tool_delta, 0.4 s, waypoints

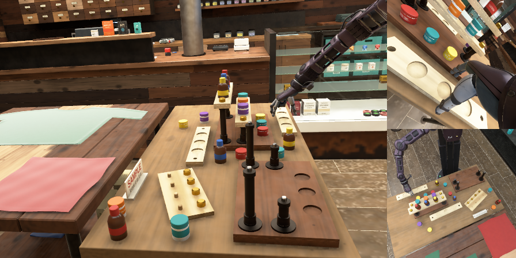R 362 436 1317, 0 100 0, -99 0 14, 79, tips 12 -7 104, 20 85 105, 5 85 105, -8 34 56, -18 33 51. Base. Camera 477, -2 34 94, 100 7 0

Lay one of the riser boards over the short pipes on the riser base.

R500500515500499499490t500505500i500495500m500495500r500500499l501500500 B500500500
